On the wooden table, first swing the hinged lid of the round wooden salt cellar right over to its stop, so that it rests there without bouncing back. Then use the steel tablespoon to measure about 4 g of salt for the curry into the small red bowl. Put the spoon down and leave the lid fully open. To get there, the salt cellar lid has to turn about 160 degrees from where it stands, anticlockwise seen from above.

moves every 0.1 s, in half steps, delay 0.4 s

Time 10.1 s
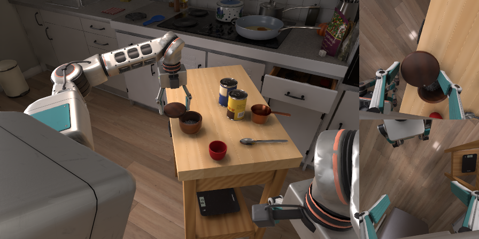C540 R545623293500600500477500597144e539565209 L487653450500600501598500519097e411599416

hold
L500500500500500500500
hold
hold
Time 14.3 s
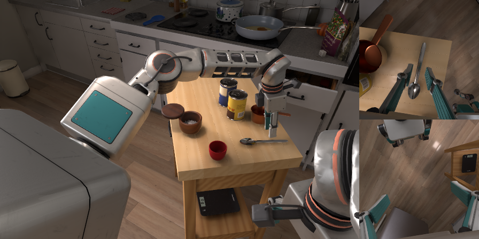C540 R545622293500600500477500597144e539565209 L576656419517599501505500400033e483584398

hold
L500510500500502500500
L498522499
L498538499
L499546497500502500500
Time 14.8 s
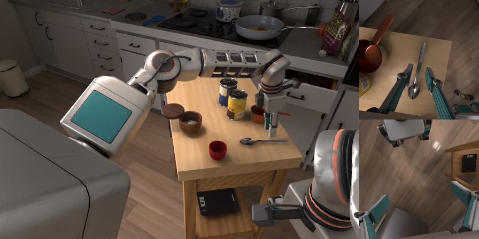C540 R545622293500600500477500597144e539565209 L576656419517598501506500400033e483583398

L503544499
L504540499500502500500
L506532500
L504526499
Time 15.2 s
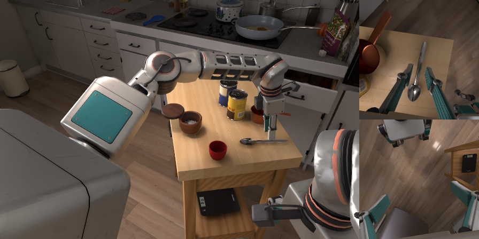C540 R545622293500600500477500597144e539565209 L576660419517598501505500400033e483584399

L503518499
L502508501
L502504501500500500495
L502504501500500500497
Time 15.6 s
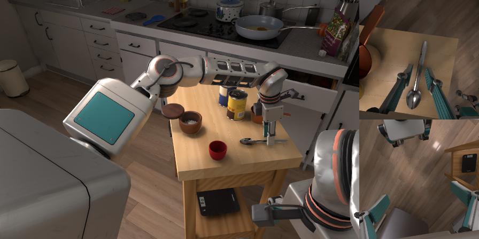C540 R545622293500600500477500597144e539565209 L576666418517599501504500400033e484587399

L502504501500500500495
hold
L500504500500500500495
hold
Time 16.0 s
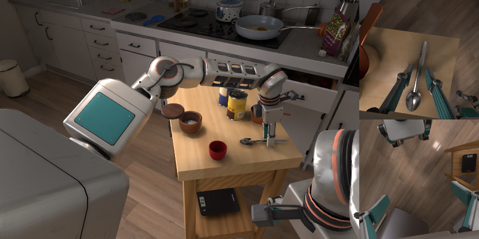C540 R545622293500600500477500597144e539565209 L576667418517598501504500400033e484588399

hold
L499504502500500500490
L499504502500500500490
L500502500500500500485
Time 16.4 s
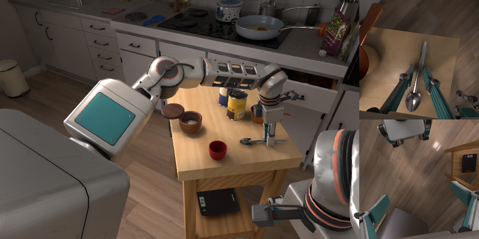C540 R545623293500600500477500597144e539565209 L577667418517598501504500400025e484588399

hold
hold
hold
hold
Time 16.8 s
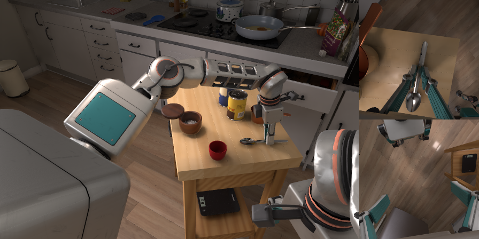C540 R545623293500600500477500597144e539565209 L576668418517598501504500400012e484588399

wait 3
L497484501501500498500
L494466500500500494500e474488515
L486438504500500487500
L474418509500498479500
L453406523501496469500
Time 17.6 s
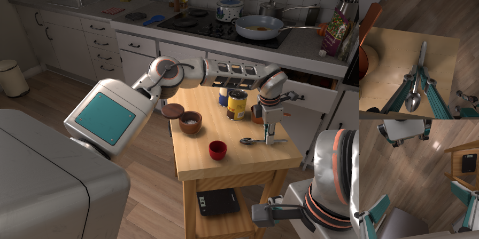C540 R545622293500600500477500597144e539565209 L576668418517598501504500400011e484588399

L429406534500494458500
L407412542500494452500e295530581
L396418545502494446500
L392426544502494446500
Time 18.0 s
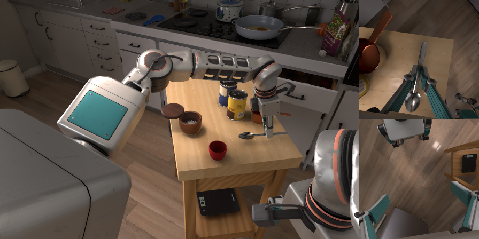C540 R545622293500600500477500597144e539565209 L574658419525597502504500400011e477585403

L395432541504494447500
L396438539503494449500
L396442539505492451500e373702492
L393448540504492453500e396702470
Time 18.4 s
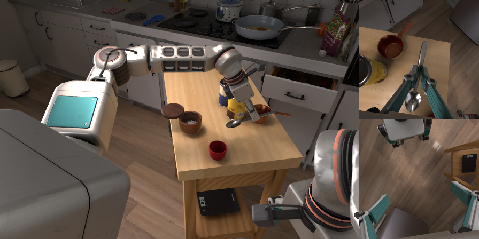C540 R545623293500600500477500597144e539565209 L559643426551586505508501400011e446587415

L386454542505492456500e410688451
L384468542506492460500
L393486542504492466500
L412502535504494474500
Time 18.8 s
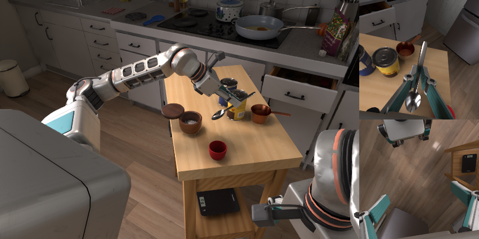C540 R545622293500600500477500597144e539565209 L541632432575566509512500401011e417616419

L431508527503496482500
L454510519503498490500
L476506511
hold
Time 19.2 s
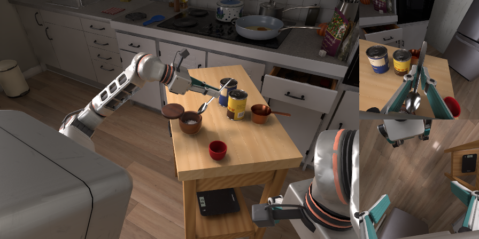C540 R545623293500600500477500597144e539565209 L523627439587546515517500401011e403645410

hold
hold
hold
L500518500
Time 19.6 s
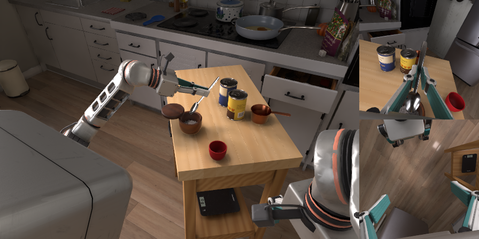C540 R545622293500600500477500597144e539565209 L516628441590541516518500402011e398655403

L498536499
L496560499501500498500
L496572499
L496574499
L497566497
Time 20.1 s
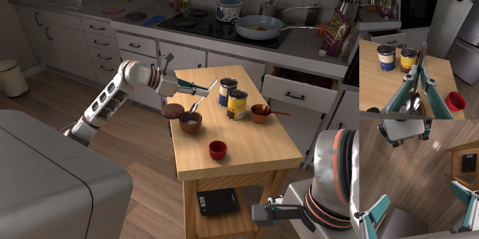C540 R545622293500600500477500597144e539565209 L515629442590541516518500402011e398656403

L498550499499500502500
L500536500498500506500
L502526501497500516500
L502522501496500526500
